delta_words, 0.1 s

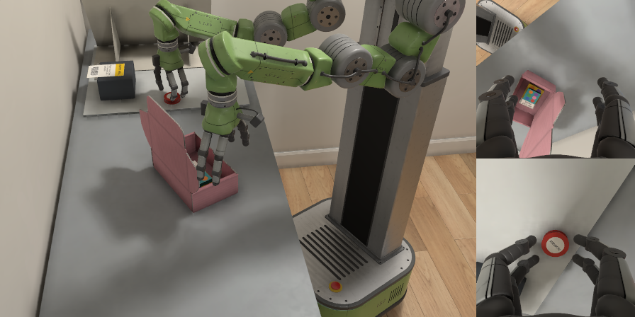R -208 940 1489, 0 100 0, 56 0 -83, 58, tips 18 -37 147, 18 36 146, -18 36 146, -18 -37 146. L -30 775 951, 1 100 0, -43 0 -90, 126, tips 19 74 147, 18 -74 147, -18 -73 147, -18 74 147. Base. Camera 987, 0 63 77, 100 0 0

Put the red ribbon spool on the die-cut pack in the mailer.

R down 15 tipaway 0 open 1i500500500m500500500r500500500 L right 0t500500500i500501500m500500500r500500500 B500500500
